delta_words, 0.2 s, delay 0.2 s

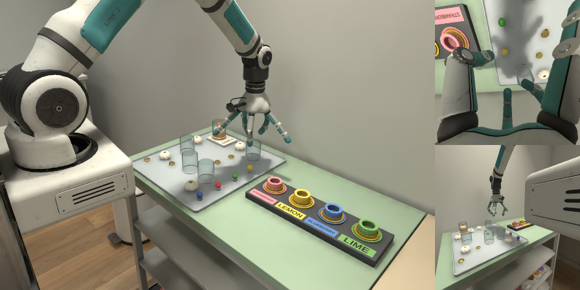R 114 448 953, 0 100 0, 25 0 97, 65, tips 0 -50 147, 113 -37 129, 21 29 138, -21 29 139, -113 -37 129. Base. Camera 581, 0 45 89, 100 0 0

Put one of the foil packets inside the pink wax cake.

R left 51 up 4 away 72 tipaway 0 close 24t500517486i500500500m495493495r505493494l500500500
